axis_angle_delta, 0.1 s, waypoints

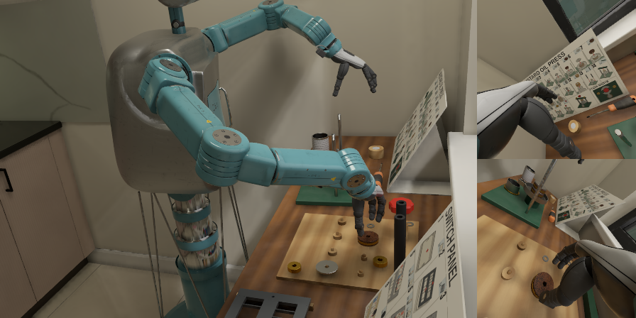R 516 -292 57, 0 1 -100, 58 82 1, 59, tips 15 10 124, 24 84 125, 6 84 125. L 543 165 262, 0 0 -100, -100 -8 0, 96, tips 15 12 123, 24 -105 124, 6 -106 125. Base. Camera 380 -1303 680, -14 91 -39, 99 10 -12

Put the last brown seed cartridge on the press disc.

right position: -0.2 -0.6 -0.4; rotation: -0.47 0.43 -0.77 0.9; gripper: 5.9; thumb: 0.0 0.0 0.0; index: 0.0 -0.1 0.0; middle: 0.0 0.0 0.0
left position: 0.0 0.0 0.0; rotation: 0.18 -0.03 -0.98 0.3
base: 0.1 0.0 0.0
